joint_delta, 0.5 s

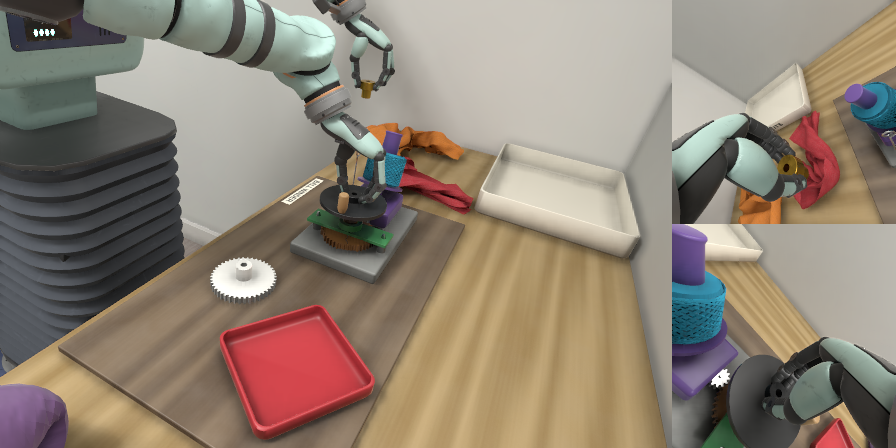R joints 103 22 -90 77 -145 79 -116, 593 68 871, 0 0 -100, 100 4 0, 17, tips 13 23 104, 18 51 106, 3 53 105. L joints 132 87 -124 128 87 -77 119, 493 301 972, 0 0 -100, -90 -43 0, 21, tips 13 -21 105, 18 -54 105, 4 -55 105. Torso joints 191. Base. Camera 791 -440 1141, -34 78 -52, 88 46 11

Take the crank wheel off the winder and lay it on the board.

R536556492698457597591485t501513496i499491497m501495498 L501501500500501499499485t502485496i499509497m500505498
